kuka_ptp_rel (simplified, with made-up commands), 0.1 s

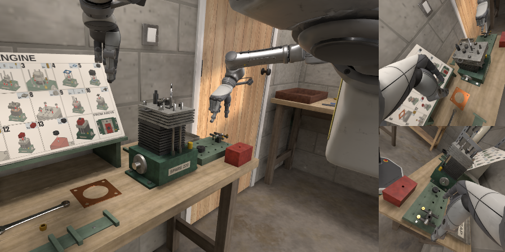R joints 66 66 -72 77 127 -67 -77, 655 -366 144, 0 0 -100, 1 100 0, 70, tips 9 -10 133, 16 107 136, 6 47 82, -11 43 71. L joints 87 78 -78 129 77 -53 43, 595 192 352, 0 0 -100, -82 58 1, 11, tips 15 -31 134, 17 -70 136, 6 -47 80, -11 -43 71. Torso joints 692. Base. Camera 42 512 422, 64 -71 -29, -73 -68 6

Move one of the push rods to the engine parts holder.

R: PTP_REL {A1 0.07, A2 0.28, A3 -0.06, A4 0.55, A5 -0.03, A6 0.44, A7 0.70}
R: GRIP(70.1)
R: SET_thumb({thumb_x 1.3, thumb_y 2.5, thumb_z 0.8})
R: SET_index({index_x 0.1, index_y -1.8, index_z 0.9})
